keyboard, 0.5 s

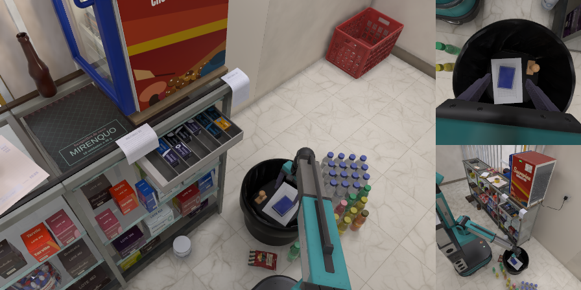R 362 1475 823, -13 98 -12, -66 0 75, 100. Camera 1786, 2 80 60, 100 -3 0

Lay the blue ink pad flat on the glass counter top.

> f24
